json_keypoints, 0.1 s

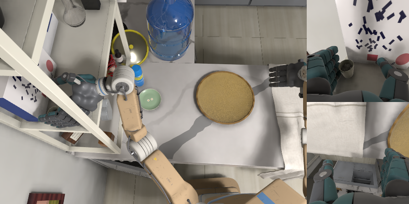R 709 -374 219, 36 -15 -92, 12 99 -12, 156, tips 0 -96 181, 43 93 184, 14 93 184, -14 93 184, -43 93 184. L 468 718 687, -10 96 -28, 100 10 -3, 122, tips 0 77 181, 43 -71 184, 14 -71 184, -14 -71 184, -43 -71 184. Camera 141 354 1463, 36 3 -93, -6 -100 -5
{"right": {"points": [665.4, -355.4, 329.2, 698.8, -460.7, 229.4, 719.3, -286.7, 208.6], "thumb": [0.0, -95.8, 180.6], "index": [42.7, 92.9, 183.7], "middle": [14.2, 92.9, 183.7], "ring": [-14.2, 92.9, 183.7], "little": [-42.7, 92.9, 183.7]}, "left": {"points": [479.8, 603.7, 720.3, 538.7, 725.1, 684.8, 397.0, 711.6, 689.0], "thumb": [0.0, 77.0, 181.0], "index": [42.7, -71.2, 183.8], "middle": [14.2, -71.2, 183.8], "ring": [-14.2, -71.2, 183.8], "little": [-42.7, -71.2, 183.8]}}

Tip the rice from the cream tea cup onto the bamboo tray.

{"right": {"points": [665.5, -355.4, 329.3, 698.9, -460.6, 229.4, 719.3, -286.7, 208.6]}, "left": {"points": [479.6, 602.4, 720.5, 536.1, 723.5, 685.1, 399.2, 710.4, 689.1], "thumb": [0.0, 74.1, 181.0], "index": [42.7, -68.4, 183.8], "middle": [14.2, -68.4, 183.8], "ring": [-14.2, -68.4, 183.8], "little": [-42.7, -68.4, 183.8]}}
